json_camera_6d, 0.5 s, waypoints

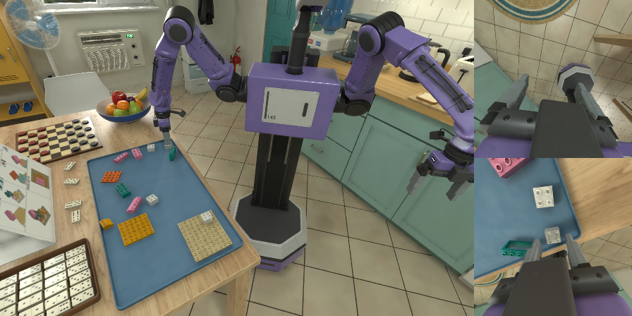R -333 -93 1172, -3 78 62, -27 -61 75, 49. L 542 95 683, -3 79 62, -98 -14 12, 94. Base. Camera 720, 3 -78 -62
{"right": {"position": [-0.333, -0.093, 1.172], "rotation": [-0.961, 0.149, -0.232, -0.274, -0.606, 0.747], "gripper": 0.049}, "left": {"position": [0.542, 0.095, 0.683], "rotation": [-0.179, 0.604, -0.776, -0.983, -0.136, 0.121], "gripper": 0.094}, "base": [0.000, 0.000, 0.000]}

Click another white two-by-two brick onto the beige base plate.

{"right": {"position": [-0.334, -0.069, 1.191], "rotation": [-0.964, 0.144, -0.226, -0.266, -0.607, 0.749], "gripper": 0.049}, "left": {"position": [0.542, 0.095, 0.683], "rotation": [-0.179, 0.604, -0.777, -0.983, -0.136, 0.121], "gripper": 0.094}, "base": [0.000, 0.000, 0.000]}
